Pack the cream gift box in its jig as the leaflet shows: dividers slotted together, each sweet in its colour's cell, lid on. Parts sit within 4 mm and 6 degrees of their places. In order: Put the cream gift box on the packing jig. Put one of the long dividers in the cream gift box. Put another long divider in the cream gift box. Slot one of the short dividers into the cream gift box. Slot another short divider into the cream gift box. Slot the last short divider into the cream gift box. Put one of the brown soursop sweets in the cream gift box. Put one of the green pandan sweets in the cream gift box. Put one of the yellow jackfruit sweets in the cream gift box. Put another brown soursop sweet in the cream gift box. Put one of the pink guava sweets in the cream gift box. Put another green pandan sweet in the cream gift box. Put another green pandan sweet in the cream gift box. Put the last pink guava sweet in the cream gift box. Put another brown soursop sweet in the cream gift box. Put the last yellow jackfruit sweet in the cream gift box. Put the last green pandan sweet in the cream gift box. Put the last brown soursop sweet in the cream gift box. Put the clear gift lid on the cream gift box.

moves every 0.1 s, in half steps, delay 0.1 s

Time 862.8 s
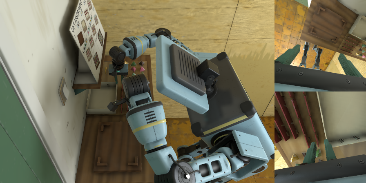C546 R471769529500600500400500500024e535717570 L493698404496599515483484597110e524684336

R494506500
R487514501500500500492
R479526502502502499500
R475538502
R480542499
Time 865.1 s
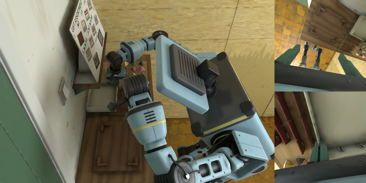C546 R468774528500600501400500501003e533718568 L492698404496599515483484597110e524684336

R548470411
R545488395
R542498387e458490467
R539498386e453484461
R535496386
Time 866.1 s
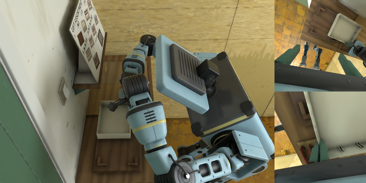C546 R488768471500600501400500501003e508713541 L492698404496599515483484597110e523684336

R518498391
R515506405
R507514439498498501500
R504518472
R501514493
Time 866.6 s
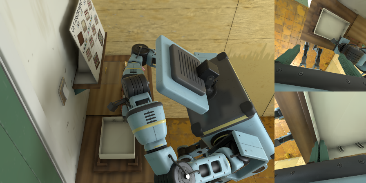C546 R492769448500600501400500501003e501714523 L492698404496599515483484597110e523684336

hold
hold
hold
R497502499
R497506499501502502500
R499510498
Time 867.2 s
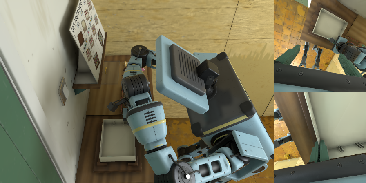C546 R492771447500600501400500501003e500714523 L492698404496599515483484597110e523684336

R499508498
hold
R500502500
hold
R500500500
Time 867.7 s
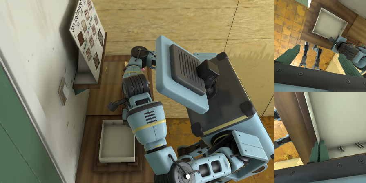C546 R492772447500600501400500501003e500715523 L492698404496599515483484597110e523684336

hold
R500502500
R500506500
R500510500
R500510500
R500510500
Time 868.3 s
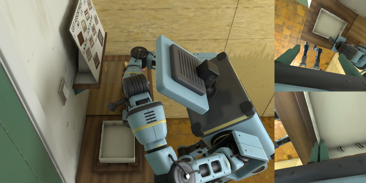C546 R492774447500600501400500501003e500716523 L492698404496599515483484597110e523684336

R500508500
R497508499
R497508499
R500504500
hold
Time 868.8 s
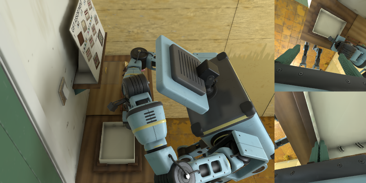C546 R492776447500600501400500501003e500717523 L492698404496599515483484597110e523684336

hold
hold
R500502500502500499511
hold
R500500500
hold
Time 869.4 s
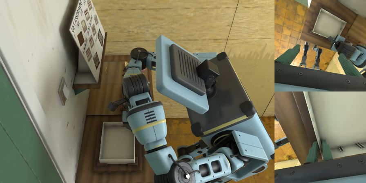C546 R492777447500600501400500501014e500717522 L492698404496599515483484597110e523684336

hold
hold
R500490500
R500474500
R500450500e503470501
R499432507500500500503e506456504
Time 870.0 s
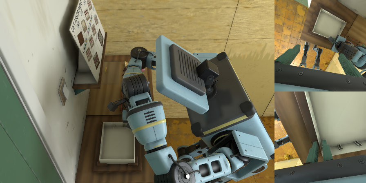C546 R492771447500600501400500501014e500714522 L492698404496599515483484597110e523684336

R491432536
R482444570
R476474603
R471500618500500500503
R469514623e554516599
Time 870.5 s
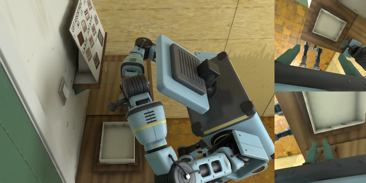C546 R487760468500600501400500501020e508710540 L492698404496599515483484597110e524684336

R469516623e558516588
R469516623500500500500e562516582
R469516623499500498503e562514572
R470516625e560516562
R470516621e556514551
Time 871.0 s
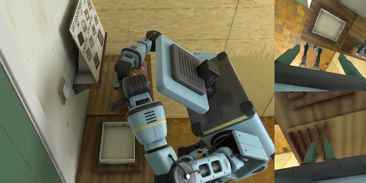C546 R478764501501600500400501501023e524715561 L492698404496599515483484597110e523684336

R472528609e550516542
R477542590e538514530
R487546553e522514517
R494536518e507516506
R500522500e503510503
